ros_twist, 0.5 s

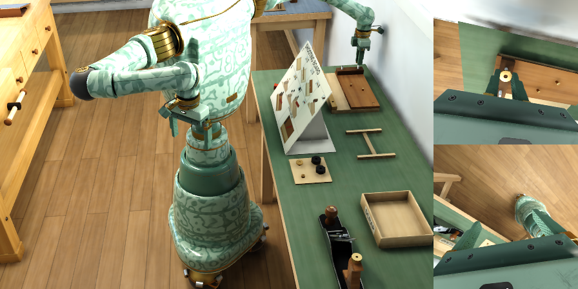R 329 -380 298, -1 0 -100, -99 -15 1, 110. L 270 729 92, 0 0 -100, 69 -72 0, 24. Base. Camera 1230 -1176 1157, -57 57 -59, 73 68 -4

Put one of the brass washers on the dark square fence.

right_twist: {linear: {x: 0.000, y: 0.000, z: 0.000}, angular: {x: 0.00, y: 0.00, z: 0.00}}
right_gripper: {position: 0.110}
left_twist: {linear: {x: 0.002, y: 0.001, z: -0.021}, angular: {x: 0.00, y: 0.00, z: 0.00}}
left_gripper: {position: 0.014}
cmd_vel: {linear: {x: 0.000, y: 0.000}, angular: {z: 0.000}}
